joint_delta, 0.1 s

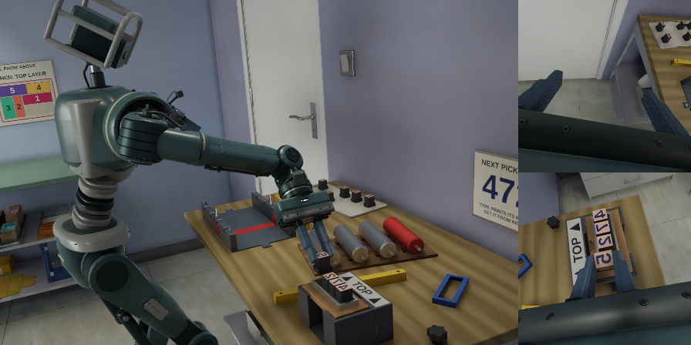R joints 75 117 -95 108 -132 80 107, 170 -715 939, -18 -65 -74, -97 26 0, 23. L joints 35 88 -34 124 -97 41 7, 473 303 1027, 66 -39 -64, -50 -86 0, 110. Torso joints 389. Base. Camera -396 -1359 1353, 55 79 -27, 80 -59 -10

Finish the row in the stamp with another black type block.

R500500499500499499501477
